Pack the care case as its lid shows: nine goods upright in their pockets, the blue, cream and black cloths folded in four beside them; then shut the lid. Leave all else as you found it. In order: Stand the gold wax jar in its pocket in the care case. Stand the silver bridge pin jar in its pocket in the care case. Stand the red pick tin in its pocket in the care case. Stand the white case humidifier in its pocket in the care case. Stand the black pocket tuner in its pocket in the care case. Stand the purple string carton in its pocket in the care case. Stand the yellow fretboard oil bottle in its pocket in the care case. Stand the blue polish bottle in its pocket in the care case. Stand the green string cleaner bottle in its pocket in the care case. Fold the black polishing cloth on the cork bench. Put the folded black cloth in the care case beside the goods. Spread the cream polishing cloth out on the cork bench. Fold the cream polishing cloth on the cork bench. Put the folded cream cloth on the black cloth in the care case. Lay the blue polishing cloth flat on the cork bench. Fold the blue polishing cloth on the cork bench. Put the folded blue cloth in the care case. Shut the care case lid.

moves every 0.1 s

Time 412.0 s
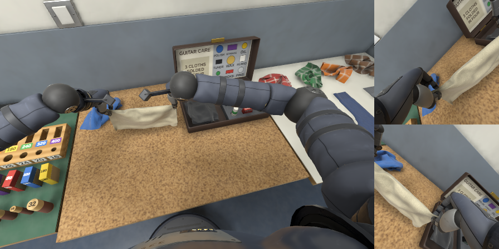C555 R489619356500600506475494597000t516540623i516554624m507545562r489543556l478542551e576578318 L428621348499600506499506400000t514459622i516446624m507455563r490457556l478458551e373574261 E492555

R502515496504499501500 L500515496504501500500
R501515488505499501500 L501514489505500501500
R501515485505500501500 L502514486506500501500
R502514484505500501500 L502514485506500500500
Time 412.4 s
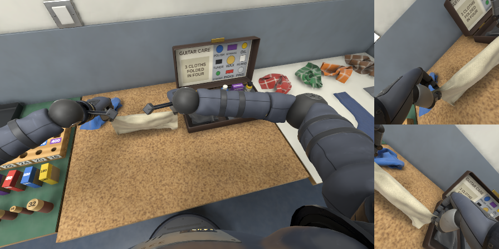C555 R489626353498599513474487596000t516540623i516554624m507545562r489543556l478542551e578583315 L428628345498599513498513401000t514459622i516446624m507455563r490457556l478458551e372577256 E492555

R503514485505500500500 L502514485505500500500
R503515485505500500500 L502514485505500501500
R502515485505500501500 L502514485505500501500
R502515483505500501500 L502514485505500501500
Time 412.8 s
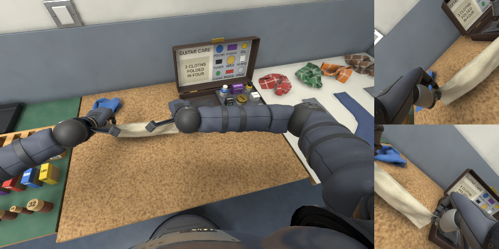C555 R490632346497598520474480594000t516540623i516554624m507545562r489543556l478542551e579588312 L429634339497598520498520402000t514459622i516446624m507455563r490457556l478458551e370580250 E492555

R502513483505500500500e501510494 L502513484504500500500
R502513483505500500500e501509495 L502512484504500500500e498502489
R502513484504500501500e501510494 L502512484505500501500
R502513483504500501500e501511493 L502512484505500501500
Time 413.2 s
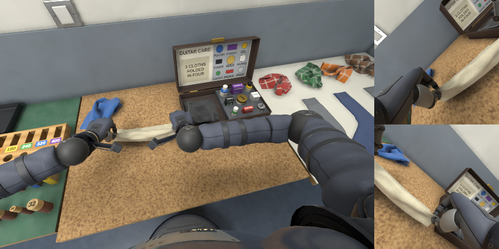C555 R491637340497596527474473593000t516540623i516554624m507545562r489543556l478542551e580592309 L429639333497596527498527404000t514459622i516446624m507455563r490457556l478458551e370581245 E492555

R502513483504500500500 L503513484504500501500
R502513483504500500500 L502512484504500500500
R502513483504500501500 L502512484504500500500
R502512483504500501500 L502512484503500500500
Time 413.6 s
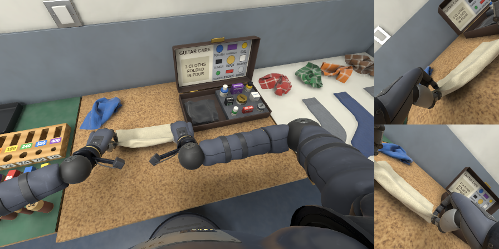C555 R492643333496594533474467591000t516540623i516554624m507545562r489543556l478542551e580597306 L430644326496594533498533406000t514459622i516446624m507455563r490457556l478458551e369583240 E492555

R503512483503500500500 L502511484503500501500
R502512483503500500500 L502510484503500501500
R502512482e498508493 L502510483502500500500
R502510481501500500500e498507494 L502509482501500500500
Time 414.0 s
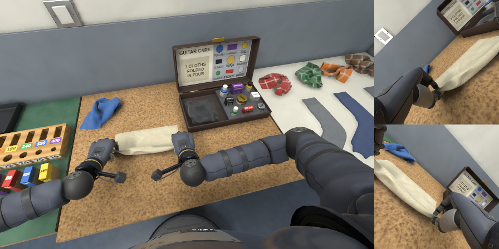C555 R492648325496593537474464590000t516540623i516554624m507545562r489543556l478542551e580602302 L431648319496593537498537407000t514459622i516446624m507455563r490457556l478458551e370585235 E492555

R503507482e499507494 L502506483
R502505485e499507495 L502504486
R502503489e499504496 L501503490
R501502494 L501502494
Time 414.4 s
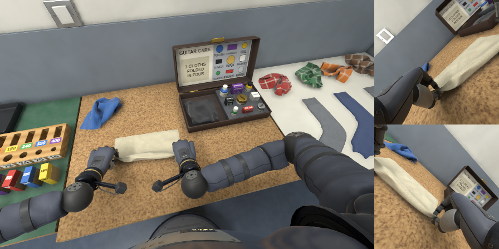C555 R493650319496593537474463589000t516540623i516554624m507545562r489543556l478542551e580604300 L432651313495593537497537407000t514459622i516446624m507455563r490457556l478458551e369585232 E492555

hold
hold
hold
R501499499t503527487i505474486m500500501l500500501 L500499499t504475488i505525487m500500501r499500501
R501498497t501514494i502486494m500500502r501498503l501498504 L500498498t502487495i502513494m500501505r500500503l501501503
